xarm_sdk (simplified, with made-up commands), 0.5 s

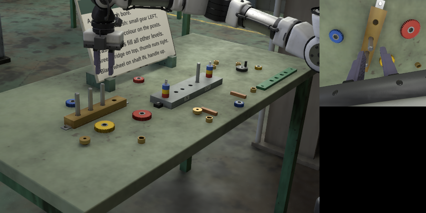R 798 299 960, -1 0 -100, -87 -49 1, 29. Base. Camera -115 1161 1411, 57 -71 -41, -77 -64 4
arm.set_servo_cartesian([797.9, 299.0, 960.3, 179.6, 0.2, -60.5])
arm.set_gripper_position(227)
base.move(0.0, 0.0, 0.0)

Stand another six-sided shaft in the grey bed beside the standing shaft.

arm.set_servo_cartesian([799.9, 306.2, 956.3, 179.9, 0.3, -60.5])
base.move(-0.2, 0.1, 0.0)
